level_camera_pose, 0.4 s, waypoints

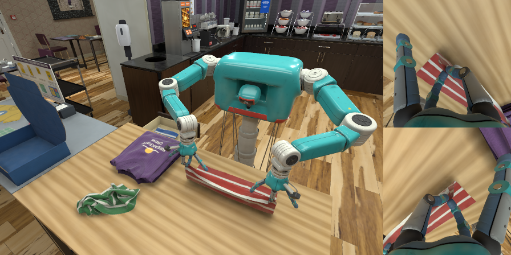R -34 653 685, -3 100 -6, 50 6 87, 1, tips 0 -5 122, 96 0 108, 0 9 122, -96 0 109. L 292 659 499, -3 100 -5, -46 -6 -89, 0, tips 0 6 123, 85 0 118, 0 -6 123, -76 0 121. Base. Camera 1590, -1 55 84, 100 2 0
R491663421497600494550506587001t500500500i500500500m500500500r500500500 L573665375497600495454494411000t500500500i500500500m500500500r500500500 B500500500

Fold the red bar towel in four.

R496667429494599488549513586000t500505497m500491496r499500500 L578668383493599489455487412000t500476482i501500499m500534471
